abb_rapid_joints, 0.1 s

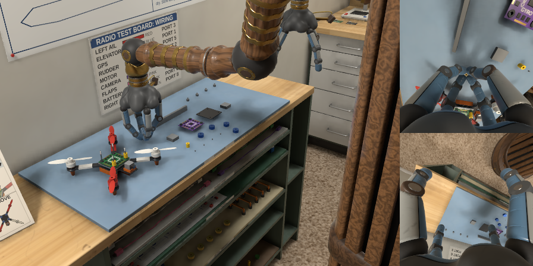R joints 71 46 -89 105 47 -101 -60, 602 -354 1061, 0 0 -100, 0 100 0, 195, tips 0 -110 179, 109 0 179, 0 109 179, -109 0 179. L joints -42 34 70 73 -32 -87 59, 695 222 904, 0 0 -100, -15 -99 0, 6, tips 0 13 178, 12 0 179, 0 -13 179, -13 0 179. Torso joints 631. Base. Camera -449 736 1598, 73 -47 -49, -55 -83 -3
T_ROB_R: MoveAbsJ [70.6,45.6,-89.3,104.9,46.6,-100.8,-60.3], vmax, fine, tool0;
T_ROB_R: g_MoveTo 195.4;
T_ROB_R: Set_thumb [0.0,-109.6,178.9];
T_ROB_R: Set_index [109.4,0.0,179.0];
T_ROB_R: Set_middle [0.0,109.4,179.0];
T_ROB_R: Set_ring [-109.4,0.0,179.0];
T_ROB_L: MoveAbsJ [-42.3,34.2,70.0,73.1,-31.5,-86.7,59.4], vmax, fine, tool0;
T_ROB_L: g_MoveTo 6.1;
T_ROB_L: Set_thumb [0.0,12.5,178.3];
T_ROB_L: Set_index [12.4,0.4,179.3];
T_ROB_L: Set_middle [-0.1,-13.1,178.8];
T_ROB_L: Set_ring [-13.1,-0.4,178.9];
Set_torso [631.1];
Set_base [0.0,0.0,0.0];

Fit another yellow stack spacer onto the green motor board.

T_ROB_R: MoveAbsJ [70.6,45.6,-89.3,105.0,46.6,-100.8,-60.3], vmax, fine, tool0;
T_ROB_L: MoveAbsJ [-43.0,33.8,69.2,77.9,-30.9,-90.9,55.7], vmax, fine, tool0;
T_ROB_L: g_MoveTo 0.0;
T_ROB_L: Set_thumb [0.0,4.5,174.6];
T_ROB_L: Set_index [-0.8,-0.4,172.1];
T_ROB_L: Set_middle [-0.1,-0.7,171.9];
T_ROB_L: Set_ring [-1.0,-0.4,172.5];
Set_base [-0.1,0.1,0.0];
